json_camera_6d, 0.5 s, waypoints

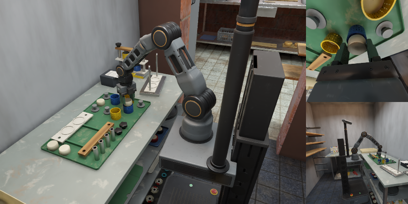R -144 -14 1287, 2 84 55, 81 -34 49, 48. Base. Camera 1575, -2 -84 -55
{"arm": {"position": [-0.144, -0.014, 1.287], "rotation": [-0.593, -0.435, 0.678, 0.805, -0.336, 0.489], "gripper": 0.048}, "base": [0.000, 0.000, 0.000]}

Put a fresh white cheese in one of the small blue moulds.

{"arm": {"position": [-0.144, 0.001, 1.297], "rotation": [-0.593, -0.436, 0.677, 0.805, -0.335, 0.489], "gripper": 0.063}, "base": [0.000, 0.000, 0.000]}
